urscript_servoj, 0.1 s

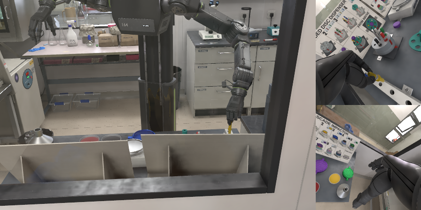R joints 120 54 -109 114 75 -69 63, 530 -202 465, 0 0 -100, 100 0 0, 81, tips 13 -10 103, 18 89 104, 3 90 105, -11 90 102, -24 88 86. L joints -42 54 20 91 81 -32 -31, 321 523 96, 0 0 -100, -100 9 0, 1, tips 13 -29 104, 14 -48 105, 6 -37 56, -8 -34 50, -18 -33 46. Torso joints 891. Base. Camera 1489 696 718, -83 -36 -42, -39 92 -3
servoj([2.0928, 0.9486, -1.9090, 1.9945, 1.3115, -1.2075, 1.1071]) # right
rq_move(0) # right
set_thumb([0.013, -0.010, 0.103]) # right
set_index([0.018, 0.089, 0.104]) # right
set_middle([0.003, 0.090, 0.105]) # right
set_ring([-0.011, 0.090, 0.102]) # right
set_little([-0.024, 0.088, 0.086]) # right
servoj([-0.7303, 0.9413, 0.3576, 1.5884, 1.4077, -0.5556, -0.5472]) # left
rq_move(252) # left
set_thumb([0.013, -0.029, 0.104]) # left
set_index([0.014, -0.048, 0.105]) # left
set_middle([0.006, -0.037, 0.056]) # left
set_ring([-0.008, -0.034, 0.050]) # left
set_little([-0.018, -0.033, 0.046]) # left
set_torso([0.891])
set_base([0.000, 0.000, 0.0000])

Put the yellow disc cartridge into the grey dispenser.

servoj([2.0934, 0.9500, -1.9089, 1.9962, 1.3116, -1.2078, 1.1072]) # right
servoj([-0.4970, 1.0165, 0.1900, 1.5773, 1.2560, -0.6109, -0.3213]) # left
rq_move(255) # left
set_thumb([0.014, -0.040, 0.100]) # left
set_index([0.015, -0.037, 0.101]) # left
set_middle([0.006, -0.037, 0.055]) # left
set_ring([-0.008, -0.034, 0.049]) # left
set_little([-0.017, -0.033, 0.044]) # left
set_base([0.000, 0.000, 0.0001])
